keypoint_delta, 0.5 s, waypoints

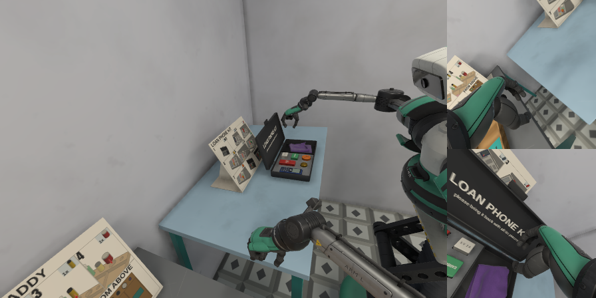R 343 484 1190, -3 99 15, -87 -11 48, 34, tips 15 22 124, 24 71 125, 6 72 125, -10 40 66, -22 39 60. L 48 536 375, 0 100 -1, 75 -1 -66, 34, tips 15 -22 124, 24 -72 126, 6 -71 125, -10 -40 66, -21 -39 59. Base. Camera 669, -6 44 90, 99 15 0

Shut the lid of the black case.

R388419441546484541537491544t500500500i500501500m500500500r500500500l500500500 L499500500505500497498501503t500500500i500500500m500499500r500500499l500500499 B500500500
